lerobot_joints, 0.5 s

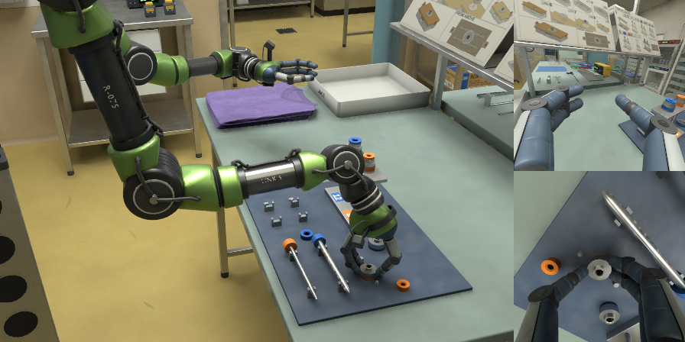R joints 19 5 90 -26 -64 -137, 517 -415 29, 1 0 -100, -54 84 0, 26, tips 0 -24 145, 12 20 147, -12 20 147. L joints 9 28 56 90 -93 -6, 733 101 242, 72 -70 0, -70 -72 0, 45, tips 0 32 145, 12 -31 146, -12 -31 146. Torso joints 739. Base. Camera -81 -1025 735, 43 75 -50, 86 -51 -2
{"right_j1.pos": 18.9, "right_j2.pos": 5.4, "right_j3.pos": 89.6, "right_j4.pos": -26.1, "right_j5.pos": -63.8, "right_j6.pos": -136.6, "right_grip.pos": 21, "right_thumb_x.pos": 0.0, "right_thumb_y.pos": -23.6, "right_thumb_z.pos": 145.1, "right_index_x.pos": 11.5, "right_index_y.pos": 19.8, "right_index_z.pos": 146.5, "right_middle_x.pos": -11.5, "right_middle_y.pos": 19.5, "right_middle_z.pos": 146.5, "left_j1.pos": 9.1, "left_j2.pos": 28.0, "left_j3.pos": 55.9, "left_j4.pos": 89.6, "left_j5.pos": -93.3, "left_j6.pos": -6.4, "left_grip.pos": 36, "left_thumb_x.pos": 0.0, "left_thumb_y.pos": 31.7, "left_thumb_z.pos": 145.3, "left_index_x.pos": 11.5, "left_index_y.pos": -30.8, "left_index_z.pos": 146.2, "left_middle_x.pos": -11.5, "left_middle_y.pos": -30.8, "left_middle_z.pos": 146.2, "t1.pos": 738.5, "forward.pos": 0.0, "left.pos": 0.0, "turn_left.pos": 0.0}

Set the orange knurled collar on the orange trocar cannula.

{"right_j1.pos": 16.9, "right_j2.pos": 7.1, "right_j3.pos": 99.0, "right_j4.pos": -22.1, "right_j5.pos": -72.8, "right_j6.pos": -145.1, "right_grip.pos": 8, "right_thumb_x.pos": 0.0, "right_thumb_y.pos": -6.8, "right_thumb_z.pos": 139.6, "right_index_x.pos": 11.5, "right_index_y.pos": 7.3, "right_index_z.pos": 142.7, "right_middle_x.pos": -11.5, "right_middle_y.pos": 8.4, "right_middle_z.pos": 142.3, "left_j1.pos": 9.1, "left_j2.pos": 28.1, "left_j3.pos": 55.8, "left_j4.pos": 89.6, "left_j5.pos": -93.3, "left_j6.pos": -6.4, "left_grip.pos": 36, "left_thumb_x.pos": 0.0, "left_thumb_y.pos": 31.0, "left_thumb_z.pos": 145.8, "left_index_x.pos": 11.5, "left_index_y.pos": -30.9, "left_index_z.pos": 146.1, "left_middle_x.pos": -11.5, "left_middle_y.pos": -30.9, "left_middle_z.pos": 146.1, "t1.pos": 738.6, "forward.pos": 0.0, "left.pos": 0.0, "turn_left.pos": 0.0}
